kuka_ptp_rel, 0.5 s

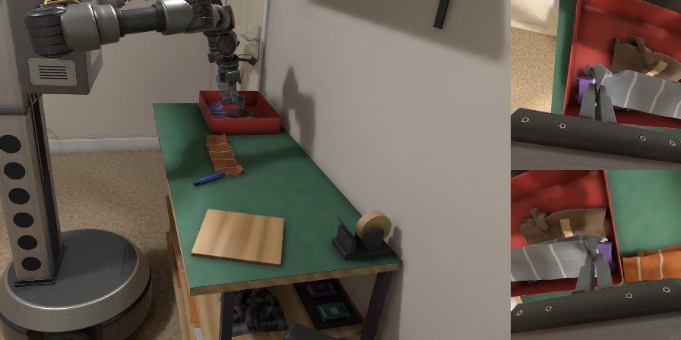R joints 99 -14 -107 61 -69 7 -16, 593 95 135, 20 10 -97, 6 -99 -9, 6. L joints 109 45 -121 98 -60 3 -36, 588 353 135, 23 -7 -97, 3 -100 8, 5. Torso joints 675. Base. Camera 327 -1428 608, 21 87 -44, 98 -20 8

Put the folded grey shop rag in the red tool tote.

R: PTP_REL {A1 -4.12, A2 0.56, A3 -0.24, A4 5.61, A5 0.88, A6 -5.16, A7 4.29}
R: GRIP(6.0)
L: PTP_REL {A1 -4.61, A2 -1.26, A3 -1.00, A4 -3.40, A5 -1.04, A6 5.21, A7 -1.51}
L: GRIP(5.9)
